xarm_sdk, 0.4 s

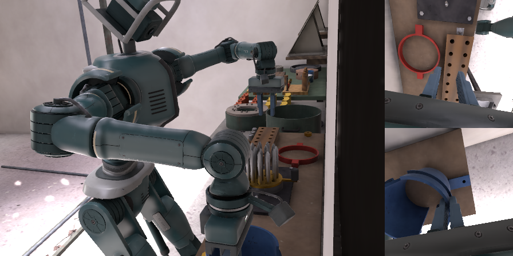R 450 -537 123, 0 -1 -100, -4 -100 1, 6. L 392 252 171, 0 1 -100, -99 14 0, 30. Base. Camera 585 -1039 540, -33 90 -30, 94 32 -8
right.set_servo_cartesian([450.0, -537.1, 123.3, 179.5, 0.3, -2.2])
right.set_gripper_position(45)
left.set_servo_cartesian([392.2, 251.9, 170.8, 179.8, 0.4, -97.8])
left.set_gripper_position(231)
base.move(0.0, 0.0, 0.0)

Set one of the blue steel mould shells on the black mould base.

right.set_servo_cartesian([449.6, -522.0, 219.9, 179.8, -0.4, -2.2])
right.set_gripper_position(3)
left.set_servo_cartesian([391.3, 252.6, 171.3, 179.9, 0.3, -97.8])
base.move(0.0, -0.1, 0.0)
